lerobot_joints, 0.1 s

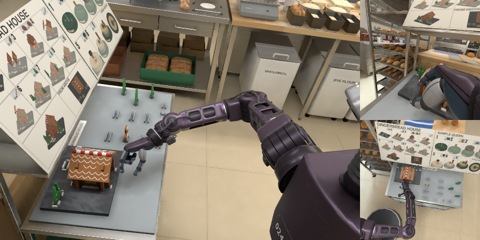R joints -45 64 27 101 -58 25 157, 393 -393 123, 30 54 -79, 95 -18 24, 16, tips 12 19 104, 13 60 106, 6 36 62, -9 34 55, -18 33 50. Torso joints 738. Base. Camera 451 231 855, -23 -74 -63, -97 21 11
{"j1.pos": -45.0, "j2.pos": 64.3, "j3.pos": 27.4, "j4.pos": 100.8, "j5.pos": -58.0, "j6.pos": 25.3, "j7.pos": 157.5, "grip.pos": 20, "thumb_x.pos": 12.3, "thumb_y.pos": 19.1, "thumb_z.pos": 104.5, "index_x.pos": 12.7, "index_y.pos": 59.6, "index_z.pos": 105.7, "middle_x.pos": 5.5, "middle_y.pos": 36.5, "middle_z.pos": 61.9, "ring_x.pos": -8.5, "ring_y.pos": 33.6, "ring_z.pos": 55.4, "little_x.pos": -18.2, "little_y.pos": 32.6, "little_z.pos": 50.3, "t1.pos": 738.1, "forward.pos": 0.0, "left.pos": 0.0, "turn_left.pos": 0.0}

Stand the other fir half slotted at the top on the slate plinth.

{"j1.pos": -44.9, "j2.pos": 64.2, "j3.pos": 27.4, "j4.pos": 100.6, "j5.pos": -57.9, "j6.pos": 25.5, "j7.pos": 157.3, "grip.pos": 20, "thumb_x.pos": 12.4, "thumb_y.pos": 18.9, "thumb_z.pos": 104.5, "index_x.pos": 12.7, "index_y.pos": 59.7, "index_z.pos": 105.7, "middle_x.pos": 5.5, "middle_y.pos": 36.7, "middle_z.pos": 61.2, "ring_x.pos": -8.5, "ring_y.pos": 33.7, "ring_z.pos": 55.3, "little_x.pos": -18.0, "little_y.pos": 32.6, "little_z.pos": 50.3, "t1.pos": 738.1, "forward.pos": -4.6, "left.pos": -31.4, "turn_left.pos": 0.0}
